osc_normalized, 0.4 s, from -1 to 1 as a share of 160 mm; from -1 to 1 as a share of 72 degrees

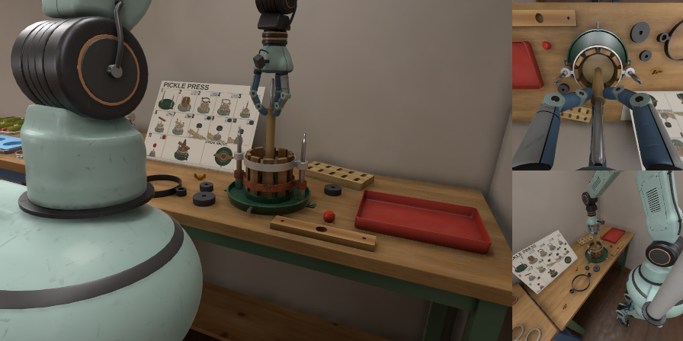R 459 -70 237, 0 0 -100, 48 88 0, 16, tips 0 -16 146, 15 9 146, -13 7 146. Base. Camera -321 -384 366, 86 39 -32, 42 -91 2

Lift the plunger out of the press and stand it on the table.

[-0.001, 0.001, 0.342, 0.000, 0.000, 0.000, 0.97, 0.000, 0.000, 0.000, 0.000, 0.000, 0.000, 0.000, 0.000, 0.000, 0.000, 0.000, 0.000]
